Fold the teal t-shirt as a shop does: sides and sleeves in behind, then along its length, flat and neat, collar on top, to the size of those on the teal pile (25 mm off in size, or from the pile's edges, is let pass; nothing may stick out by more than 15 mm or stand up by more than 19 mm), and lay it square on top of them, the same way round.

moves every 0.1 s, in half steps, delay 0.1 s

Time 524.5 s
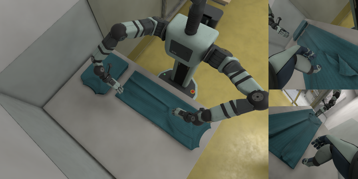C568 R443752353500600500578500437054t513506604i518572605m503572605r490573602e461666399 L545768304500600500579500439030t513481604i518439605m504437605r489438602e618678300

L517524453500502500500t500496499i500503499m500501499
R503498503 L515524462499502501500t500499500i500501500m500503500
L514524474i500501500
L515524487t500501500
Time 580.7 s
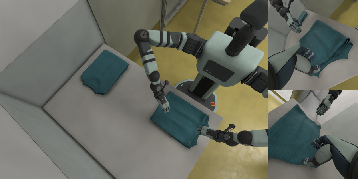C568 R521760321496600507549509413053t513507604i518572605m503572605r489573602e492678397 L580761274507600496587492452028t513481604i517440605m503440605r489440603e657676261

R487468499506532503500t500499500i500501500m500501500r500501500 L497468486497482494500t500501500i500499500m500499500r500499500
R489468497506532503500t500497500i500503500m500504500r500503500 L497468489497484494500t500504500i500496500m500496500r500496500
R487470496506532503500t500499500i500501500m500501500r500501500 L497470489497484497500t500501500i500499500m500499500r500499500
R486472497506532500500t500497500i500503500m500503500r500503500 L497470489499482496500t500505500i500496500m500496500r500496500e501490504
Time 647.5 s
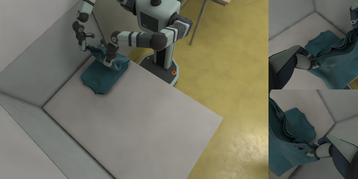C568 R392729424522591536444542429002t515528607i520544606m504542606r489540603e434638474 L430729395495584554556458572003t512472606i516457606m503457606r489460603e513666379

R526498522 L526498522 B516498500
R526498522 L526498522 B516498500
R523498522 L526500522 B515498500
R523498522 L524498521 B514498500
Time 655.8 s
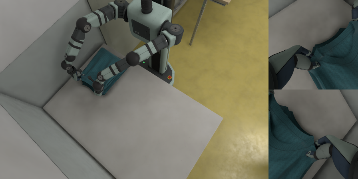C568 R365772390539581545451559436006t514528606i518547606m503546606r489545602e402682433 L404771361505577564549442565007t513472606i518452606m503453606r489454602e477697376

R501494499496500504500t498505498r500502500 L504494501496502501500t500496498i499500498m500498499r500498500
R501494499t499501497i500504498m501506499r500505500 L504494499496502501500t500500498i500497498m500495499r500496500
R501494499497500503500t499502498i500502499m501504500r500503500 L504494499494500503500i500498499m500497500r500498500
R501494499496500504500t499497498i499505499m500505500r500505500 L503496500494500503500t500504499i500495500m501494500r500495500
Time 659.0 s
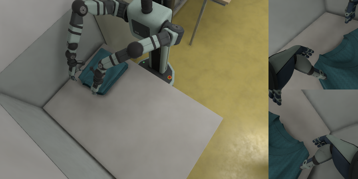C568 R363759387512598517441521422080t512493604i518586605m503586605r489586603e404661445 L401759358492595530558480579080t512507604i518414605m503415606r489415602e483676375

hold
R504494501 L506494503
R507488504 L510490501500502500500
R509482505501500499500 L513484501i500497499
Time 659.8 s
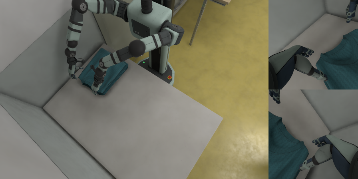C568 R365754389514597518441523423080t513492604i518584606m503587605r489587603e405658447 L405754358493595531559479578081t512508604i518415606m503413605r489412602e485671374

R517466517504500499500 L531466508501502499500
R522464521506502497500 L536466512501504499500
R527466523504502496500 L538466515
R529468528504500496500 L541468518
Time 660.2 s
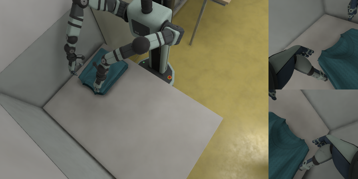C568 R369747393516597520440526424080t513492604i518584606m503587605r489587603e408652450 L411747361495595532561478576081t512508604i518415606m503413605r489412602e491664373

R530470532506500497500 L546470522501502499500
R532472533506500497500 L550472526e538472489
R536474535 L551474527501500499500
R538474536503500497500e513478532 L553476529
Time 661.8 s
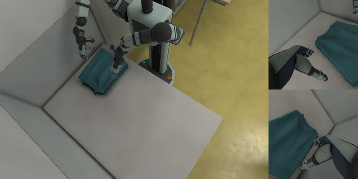C568 R391735417523593529442537427080t513492604i518584606m503587605r489587603e421635470 L442734381497594534561474575081t512508604i518415606m503413605r489412602e516644373

hold
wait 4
L500500500
hold
hold
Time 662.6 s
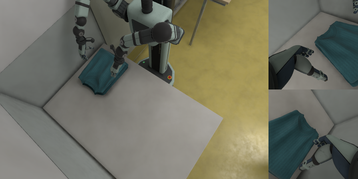C568 R391735417524593529442537427080t513492604i518584606m503587605r489587603e421635471 L442734381497594534561474575081t512508604i518415606m503413605r489412602e516644373

hold
R503498500 L503498500
R501498499 L501498499 B499500500
R499498496 L500498497 B498500500
R497498494 L499498496 B497500500
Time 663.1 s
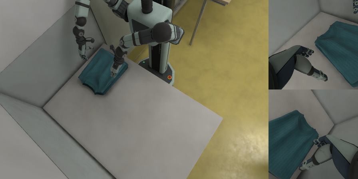C568 R391735417524593529442537427080t513492604i518584606m503587605r489587603e421635471 L442734380497594534561474575081t512508604i518415606m503413605r489412602e516644373

R497498494 L497498494 B495500500
R497498492 L496500493 B494500500
R496498490 L494500492 B493500500
R494500489 L493498487 B492500500
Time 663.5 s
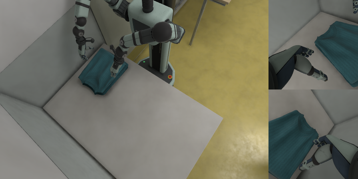C568 R391734417524593529442537427080t513492604i518584606m503587605r489587603e421636471 L442735381498594534561474575081t512508604i518415606m503413605r489412602e516645374

R491500486 L491498486 B491500500
R490498485 L491498486 B490500500
R490498485 L490500485 B489501500
R488498483 L488500483 B489501500
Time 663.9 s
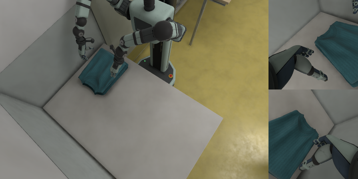C568 R391735417524593529442537427080t513492604i518584606m503587605r489587603e423637471 L442734381498594534561474575081t512508604i518415606m503413605r489412602e518646377

R487498482 L488498480 B488500500
R485498480 L487498479 B487500500
R484498479 L484500479 B486500500
R487498479 L484498479 B486500500
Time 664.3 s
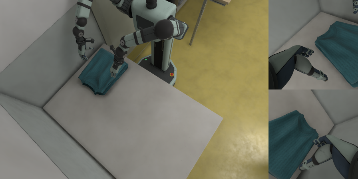C568 R391735417524593529442538427080t513492604i518584606m503587605r489587603e424639472 L442735380498594534561474575081t512508604i518415606m503413605r489412602e519647380

R485498478 L484498479 B485500500
R484500476 L484498476 B484500500
R483500475 L483500475 B484500500
R483498475 L483500475 B484501500
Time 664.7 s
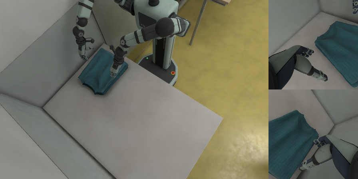C568 R391735417524593529442538427080t513492604i518584606m503587605r489587603e427642472 L442734380498594534561474575081t512508604i518415606m503413605r489412602e520649385

R483498475 L483498475 B483501500
R483498475 L483498475 B483500500
R483498475 L483498475 B483500500
R480500475 L480498475 B483500500
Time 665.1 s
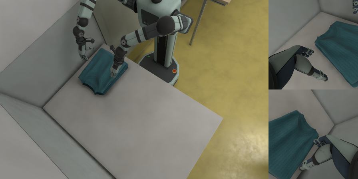C568 R391735416523593529442537427080t513492604i518584606m503587605r489587603e430645473 L442734380498594534561474575081t512508604i518415606m503413605r489412602e522652390

R483498475 L480500475 B483500500
R483498475 L483500475 B484501500
R483498475 L484498476 B484501499
R484498473 L485498475501500501500 B484500499
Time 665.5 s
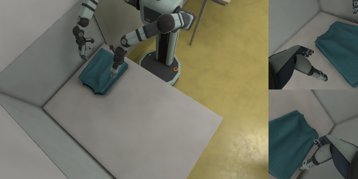C568 R390735417524593529442537427080t513492604i518584606m503587605r489587603e433649474 L442735380498594534561474575081t512508604i518415606m503413605r489412602e523655396

R485498478 L484498476 B485500500
R484498479 L483500478 B485500500
R484500479 L484500479 B485500500
R485498480 L485498480 B486500500
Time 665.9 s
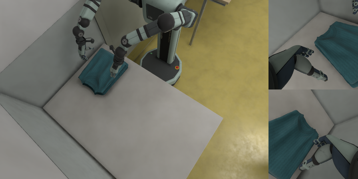C568 R390735417524593529442537427080t513492604i518584606m503587605r489587603e435654475 L442735380497594535561474575081t512508604i518415606m503413605r489412602e523659401

R488498480 L485498480 B487500500
R488500480 L488500480 B488501500
R487500482 L490500482 B488501500
R490498485 L490498485 B489500500
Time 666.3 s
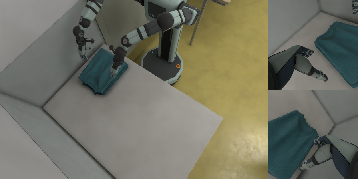C568 R390735417523593529442537427080t513492604i518584606m503587605r489587603e438658475 L442735380497594535561474575081t512508604i518415606m503413605r489412602e523662406

R493498487 L491498486 B490500500
R491498489 L493498487 B491500500
R494498489 L493498487 B492500500
R494498489 L494500492 B493500500
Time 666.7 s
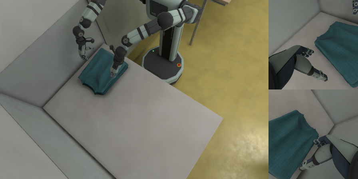C568 R391735417523593529442537427080t513492604i518584606m503587605r489587603e440663476 L442734380497594535561474575081t512508604i518415606m503413605r489412602e523665410

R497498492 L496500493 B494500500
R499498496 L498498493 B495500500
R499498496 L499498496 B497500500
B498500500
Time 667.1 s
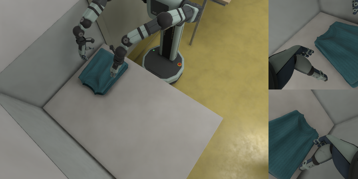C568 R391735417523593529442537427080t513492604i518584606m503587605r489587603e441665476 L442734380497594535561474575081t512508604i518415606m503413605r489412602e523668413

L501500499
hold
hold
hold
Lt504498501i500496499
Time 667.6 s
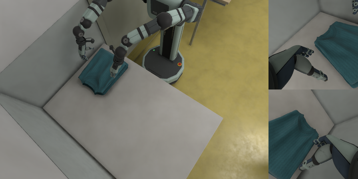C568 R391735417523593529442537427080t513492604i518584606m503587605r489587603e441666476 L441735380497594535561474575081t512508604i518415606m503413605r489412602e522668413

Lt527482501i501488495m500492499r500498499
Lt547457491i503475486m500481496r499490497
Lt545434474i504472481m500468488r498482492
Lt517426461i504477481m501472486r497473484
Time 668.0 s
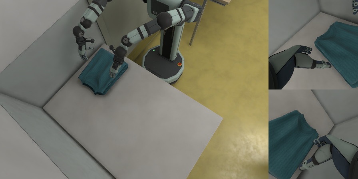C568 R391735417523593529442537427080t513492604i518584606m503587605r489587603e441666476 L441735380497594535561474575072t549484602i519398598m503400604r489406601e522668413

Lt490441465m501479485r497476483
Li501494494
Lt487486491m500494494r499494494
Lt493495498
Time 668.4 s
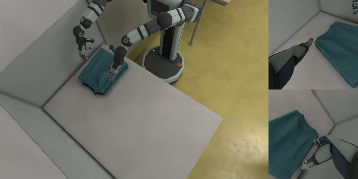C568 R391735417523593529442537427080t513492604i518584606m503587605r489587603e441666476 L441735380497594535561474575027t552416563i522379582m504373588r485379583e522668413

Rt504502501i500505499 Li500500499
Rt527518501i501512496m500507499r500503499 Li500499498
Rt547543491i503524487m500519496r499512496 Lt500501501
Rt545566474i504528482m500532488r498522490 Lt499500500i500499499
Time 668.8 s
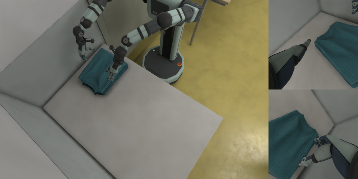C568 R391735417523593529442537427079t528500606i518591603m503591605r489589602e441666476 L441735380497594535561474575024t547413562i522380583m504372586r485378582e522668413

Rt517574461i504524481m500529486r496528483
Rt490559465m500518488r497519487
Rm500509492 Li500498498
Rt487514492i500503497m500506495r499506494
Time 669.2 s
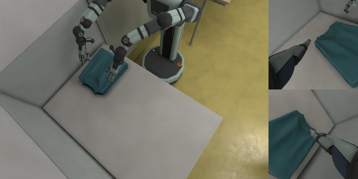C568 R391735417523593529442537427029t558579567i522618584m503623591r486617587e441666476 L441735380497594535561474575025t546413562i522379582m504372586r485378582e522668413

Rt493505498
R506500503i500501499m500503497 L503500503
R507502507497500503500 L503502508497502500500
R509502508496502504500 L502504513496502501500
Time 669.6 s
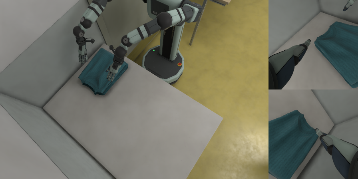C568 R391735417523593529442537427025t548587562i522620582m503628586r485622582e441666476 L441735380497594535561474575025t546413562i522379581m504372586r485378582e522668413

R512502511496502504500t501500500 L502504516494502503500
R513506512494502506500 L500506517493504504500
R513508512492502506500 L499510518492504503500
R514512517490502507500 L498512523492504503500
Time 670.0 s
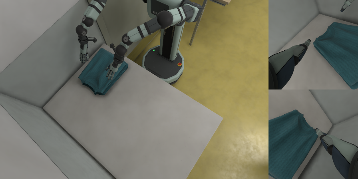C568 R392737419520595525440532427025t548587562i522621581m503629585r485622582e442661479 L441736384496595530563479575025t546413562i522379581m504372586r485378582e523667414

R516516521490502510500t499500500 L496514530490506504500
R519518524489504512500 L496518533486508506500
R520520525486504512500t498501500 L498524534485508507500
R522526526485504513500 L498528537485508507500
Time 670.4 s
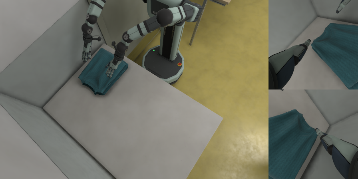C568 R395741423513598516436521426026t549586562i522621581m503629585r485622582e442655485 L439741389494597522567488573025t546413562i522379581m504372586r485378582e523665415

R522530526483506514500 L497530538482510507500
R520534528483506514500t499500500 L495534540480510509500
R519538526482506516500 L497538538480510509500
R519540524481506517500 L496540535479510507500
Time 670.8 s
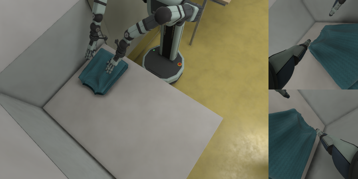C568 R399748428503600504432504427024t546588562i522621581m503629585r485622582e442652491 L437748398489599509573502569025t546413562i522379581m504372586r485378582e521664418

R517542522481506517500 L498544534479512507500e478524512
R516542521482504516500 L499544530480510509500e483532498
R513544518486504514500 L502544527485510510500e487538488
R512544517486506514500 L502544524486510512500e490540485
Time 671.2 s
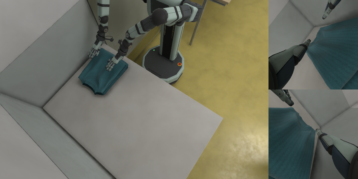C568 R402758433490599490430486430025t546587562i522621581m503629585r485622582e439654492 L436758404483598494577517561025t546413562i522379581m504372586r485378582e517668420

R512542514488506513500 L503542520488508513500e491544483
R509538511489504512500 L503538520489506512500e493546482
R509536511490504510500 L503536517490506507500e495546482
R506532511492504509500 L503534511492506506500e495542485
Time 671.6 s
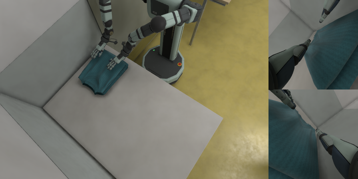C568 R403767435480596482429473435025t546587562i522621581m503629585r485622582e435662488 L436767408475596487579528554025t546413562i522379581m504372586r485378582e515677417

R504526507492502509500 L503528508493504507500e497536489
R504522504493502507500 L503522508493504507500e497532492
R504518504496502504500 L503518508496504504500e494520500
R504514504496500504500 L504516507497502503500e496516501
